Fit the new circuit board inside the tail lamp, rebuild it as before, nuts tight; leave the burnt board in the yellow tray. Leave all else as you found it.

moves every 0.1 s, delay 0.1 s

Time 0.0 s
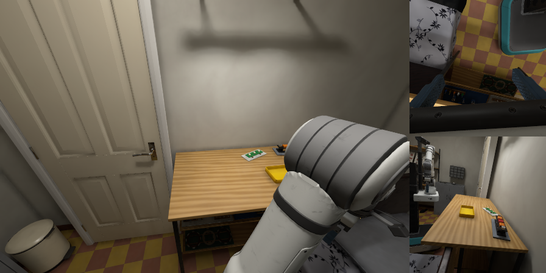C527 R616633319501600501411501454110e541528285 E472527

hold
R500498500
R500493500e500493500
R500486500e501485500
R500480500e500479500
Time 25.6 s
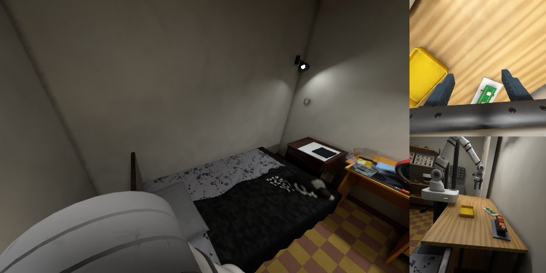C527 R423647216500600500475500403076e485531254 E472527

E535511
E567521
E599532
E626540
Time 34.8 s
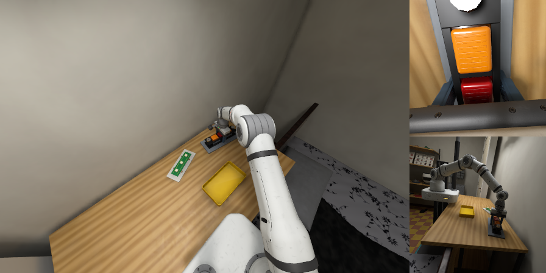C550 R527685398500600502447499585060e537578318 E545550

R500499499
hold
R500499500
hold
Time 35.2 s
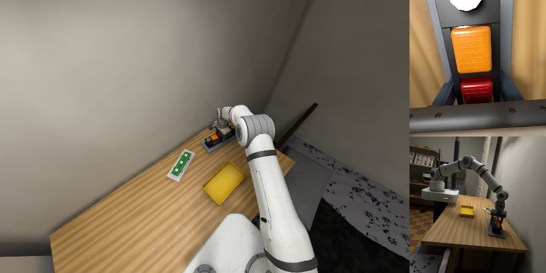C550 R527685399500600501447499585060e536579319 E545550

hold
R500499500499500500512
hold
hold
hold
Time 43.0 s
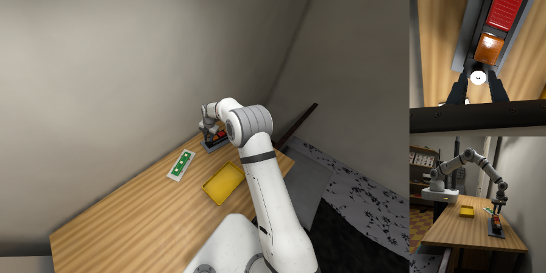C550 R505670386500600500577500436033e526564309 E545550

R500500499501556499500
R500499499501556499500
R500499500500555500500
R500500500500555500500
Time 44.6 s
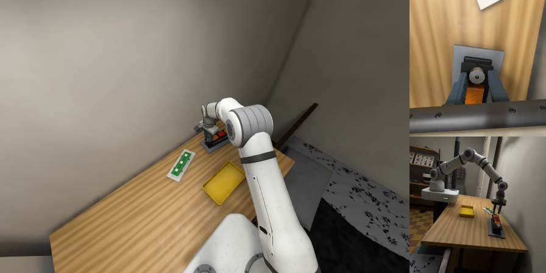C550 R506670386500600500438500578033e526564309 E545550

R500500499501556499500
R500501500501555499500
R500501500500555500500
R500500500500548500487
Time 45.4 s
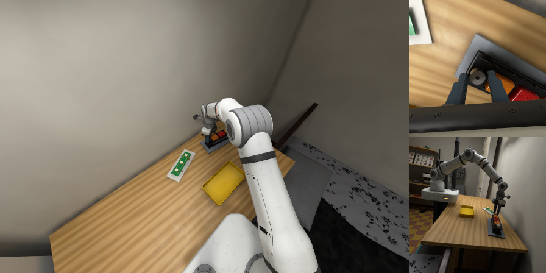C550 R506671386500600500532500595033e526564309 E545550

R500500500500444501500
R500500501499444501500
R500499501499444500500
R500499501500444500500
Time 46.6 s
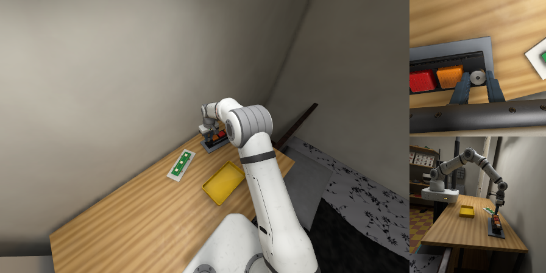C550 R506671386500600500418500443025e526564309 E545550

R500499501500444500500
R500499501500444500500
R500499501499444501500
R500499501499444501500
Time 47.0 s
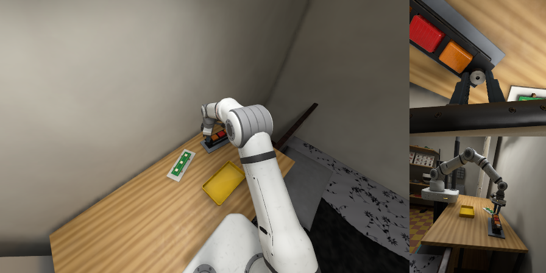C550 R506671386500600500487500401025e526563309 E545550

R500500501500444500500
R500500501500444500500
R500500501500444500500
R500500500500445501500
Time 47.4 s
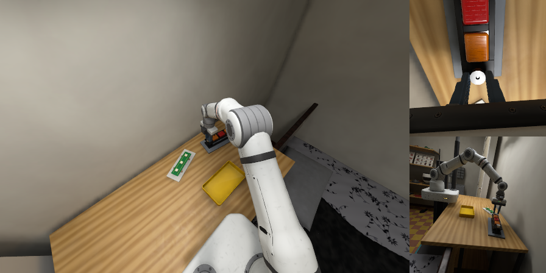C550 R506671386500600500565500424025e526564309 E545550

R500500500500445501500
R500500500500448500500
R500500500500467500500
R500500500500488500500
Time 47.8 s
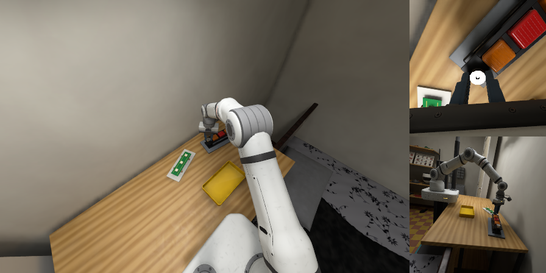C550 R506671386500600500600500494025e526563309 E545550

hold
hold
R500500500500523500510
R500499500500546500507
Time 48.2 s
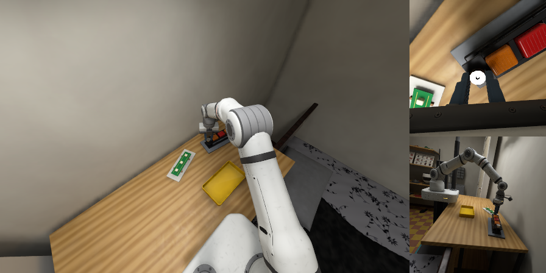C550 R506671386500600500600500505025e526563309 E545550

R500499500500555500500
R500500500500556500500
R500500500500556499500
R500500500500556499500
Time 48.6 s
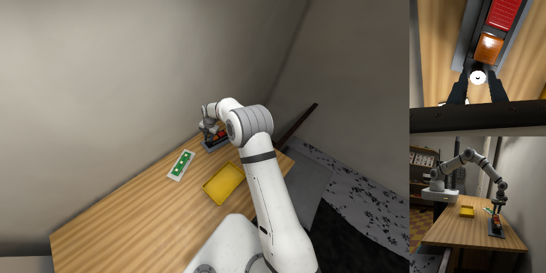C550 R506670386500600500577500436032e526564309 E545550

R500499500501556499500
R500499500501556499500
R500500500500556500500
R500500500500555500500
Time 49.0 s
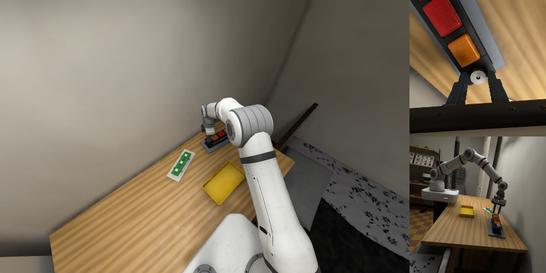C550 R506670386500600500503500400032e526563309 E545550

R500500500500555500500
R500499500501556499500
R500500500500556499500
R500500500500556500500
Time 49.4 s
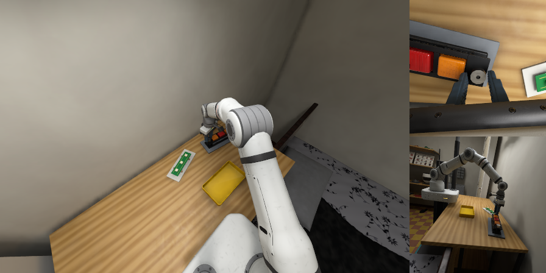C550 R506670386500600500428500430032e526564309 E545550

R500500500501556500500
R500499499501556500500
R500500499500555500500
R500500500500555500500
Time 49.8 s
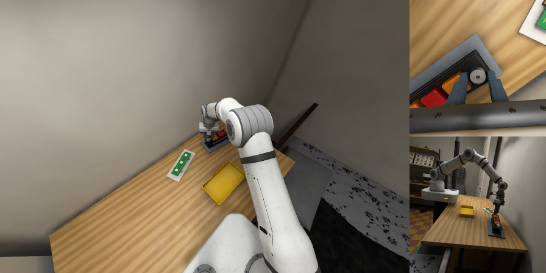C550 R505670386500600500400500506032e526563309 E545550

R500500500500556499500
R500500500500556499500
R500500500500556500500
R500500500501556500500
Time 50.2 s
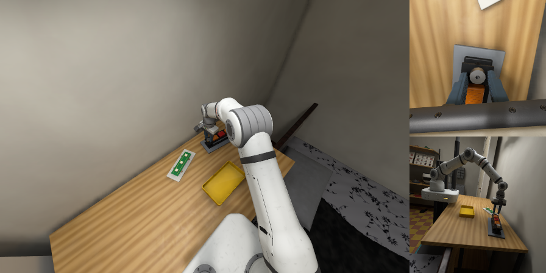C550 R506670386500600500437500578032e526564309 E545550

R500500500501556500500
R499500500500556500500
R500501500500556499500
R500500500500548499488
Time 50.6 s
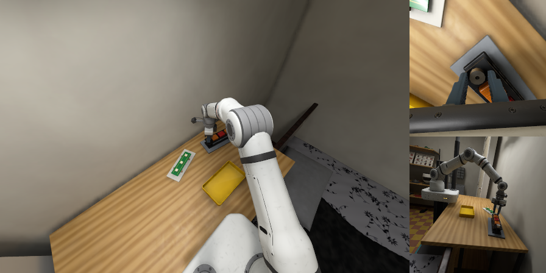C550 R505671386500600500516500599032e526564309 E545550

R500499500500509500500
R500499500500468500500
R501500500500448500500
R501500500500444501500
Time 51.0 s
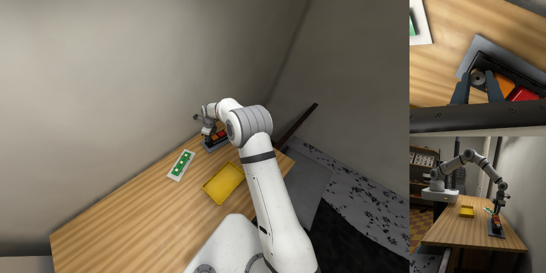C550 R505671386500600500532500595024e526564309 E545550

R501500501500443501500
R501500501500443500500
R501500501500444500500
R501500501500444500500
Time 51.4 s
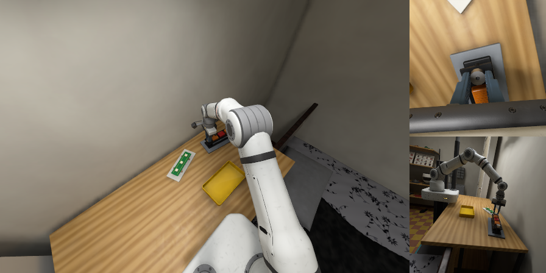C550 R505671386500600500451500587024e526564309 E545550

R501500501500444500500
R500500501500444500500
R500500501500444501500
R500500501499443501500
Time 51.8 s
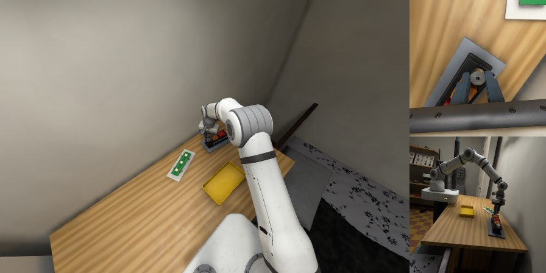C550 R505671386500600500403500523024e526563309 E545550

R500500501500443500500
R500500501500444500500
R500500501500444501500
R500500501500444501500
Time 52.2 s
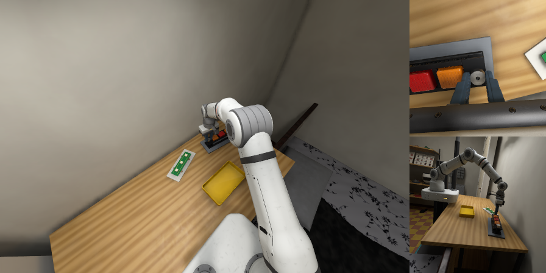C550 R506671386500600500412500452024e526564309 E545550

R499500501500444501500
R499500501500444500500
R499500501500444500500
R499500501500444500500
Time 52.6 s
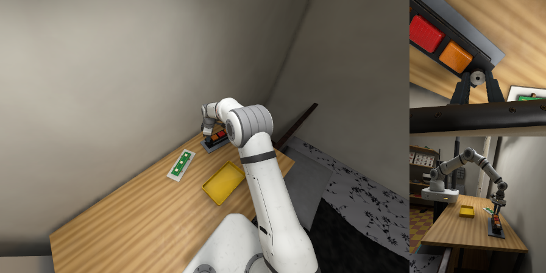C550 R506671386500600500487500401024e526564309 E545550

R499500501499444501500
R499500500499444501500
R499500500500444501500
R500500500500444500500
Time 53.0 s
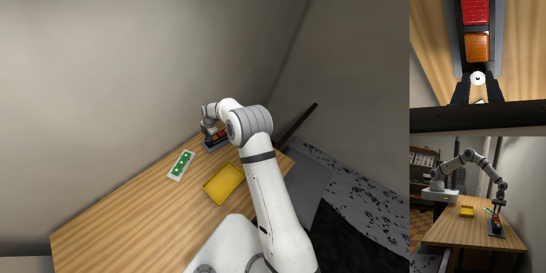C550 R506671386500600500565500424024e526564309 E545550

R500500500500445501500
R500500500500452501510
R500499500500490500509
R500499500500532500500
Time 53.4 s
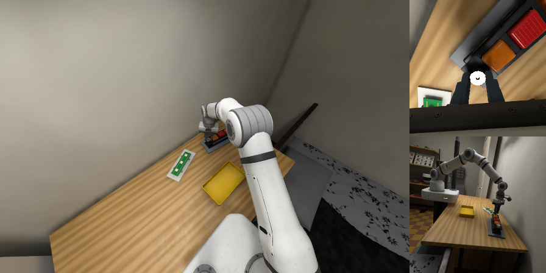C550 R506670386500600500600500492024e526564309 E545550

R500499500500552500500
R500499500500556500500
R500500500501556499500
R500500500501556499500
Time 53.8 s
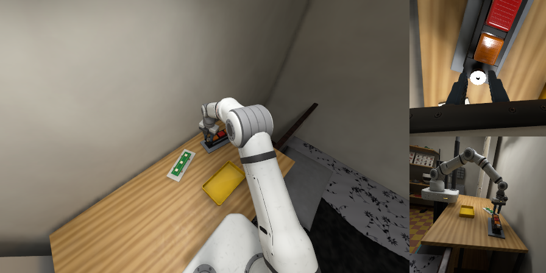C550 R505670386500600500577500436033e526564309 E545550

R500499499500556500500
R500499500500556500500
R500500500500556499500
R500501500500555499500
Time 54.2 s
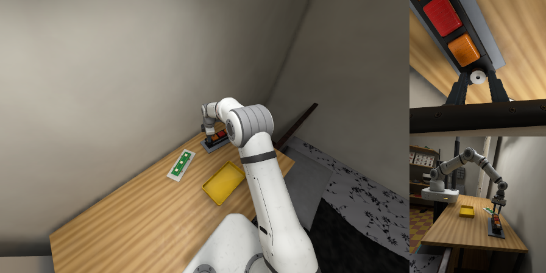C550 R506670386500600500503500400033e526563309 E545550

R500500500500555500500
R500499500501556500500
R500499500501556500500
R500500499500556500500
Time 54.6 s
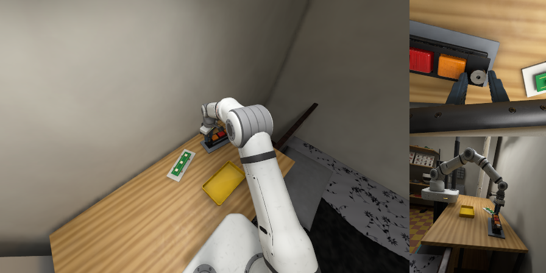C550 R506670386500600500428500430033e526563309 E545550

R500500500500556500500
R500500500500556499500
R500500500500555499500
R500500500500555500500
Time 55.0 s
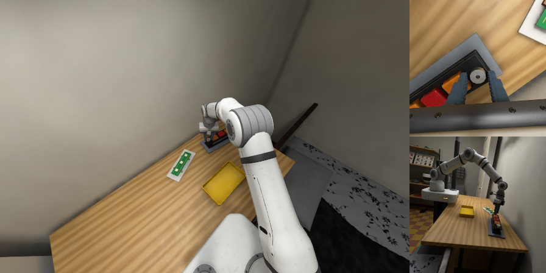C550 R505670386500600500400500506033e526563309 E545550

R500500500501556500500
R500499500501556500500
R500499499500556500500
R500500500500556500500
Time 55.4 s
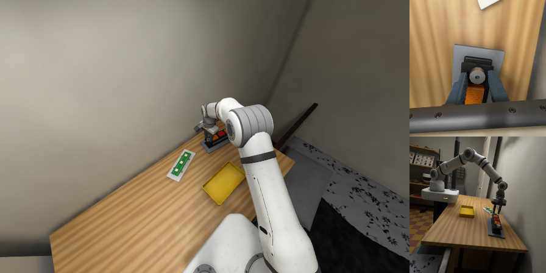C550 R505670386500600500437500578033e526563309 E545550

R500501500500556499500
R500501500500556499500
R500500500501555500500
R500500500501555500500
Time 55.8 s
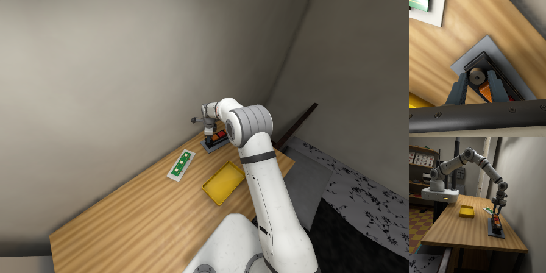C550 R506670386500600500516500599033e526564309 E545550

R500500500500556499500
R500500500500552499500
R500500500500533500500
hold
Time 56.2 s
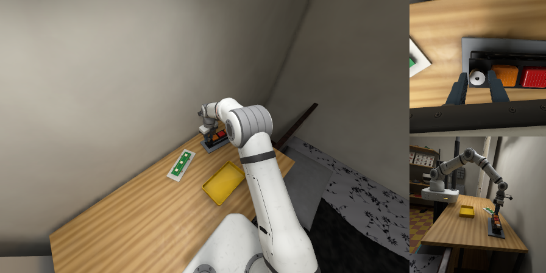C550 R506671386500600500583500556033e526564309 E545550

hold
hold
R500499500500477500487
R500499500500454500500
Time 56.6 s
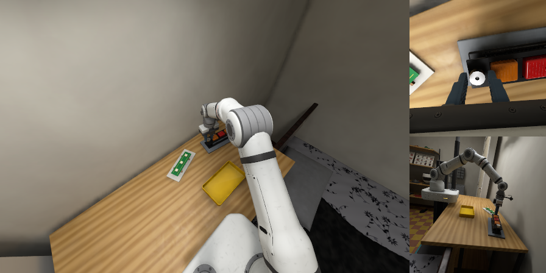C550 R506671386500600500588500548033e526564309 E545550

R499500500500445500500
R499500500500444501500
R501500500500444501500
R501500500500444500500
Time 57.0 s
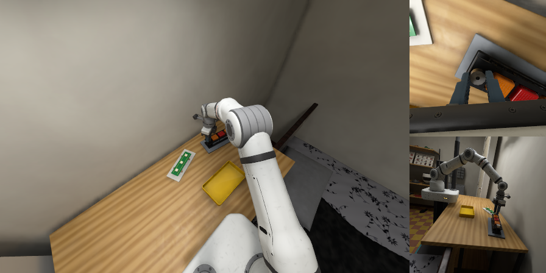C550 R505670386500600500532500595025e526564309 E545550

R501500501500444500500
R501500501499444500500
R501500501499444500500
R501500501500444500500
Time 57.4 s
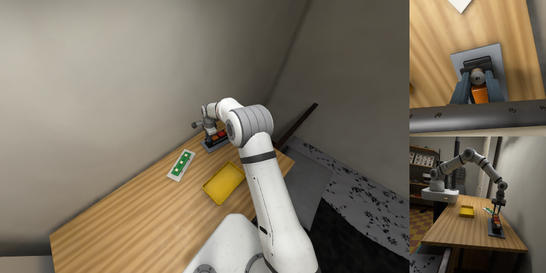C550 R505670386500600500451500587024e526564309 E545550

R500500501500445501500
R500500501500445501500
R500500501500444500500
R500500501500444500500
